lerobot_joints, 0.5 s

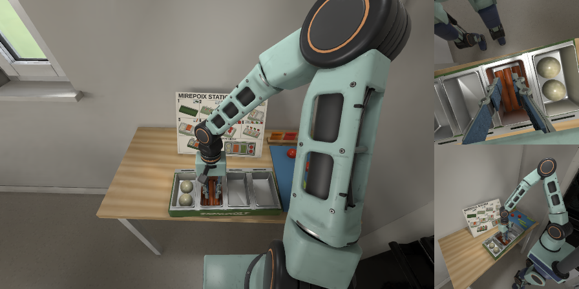R joints 15 34 45 128 -31 40 52, 326 150 954, -16 0 -99, 0 100 0, 24. Torso joints 444. Base. Camera -1 134 1579, 67 -1 -74, -1 -100 0
{"j1.pos": 14.8, "j2.pos": 33.8, "j3.pos": 44.7, "j4.pos": 128.0, "j5.pos": -30.8, "j6.pos": 39.6, "j7.pos": 52.3, "grip.pos": 18, "t1.pos": 444.2, "forward.pos": 0.0, "left.pos": 0.0, "turn_left.pos": 0.0}

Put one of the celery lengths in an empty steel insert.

{"j1.pos": 32.9, "j2.pos": 27.4, "j3.pos": 46.1, "j4.pos": 133.1, "j5.pos": -28.3, "j6.pos": 38.9, "j7.pos": 34.9, "grip.pos": 36, "t1.pos": 444.1, "forward.pos": 0.0, "left.pos": 0.0, "turn_left.pos": 0.0}
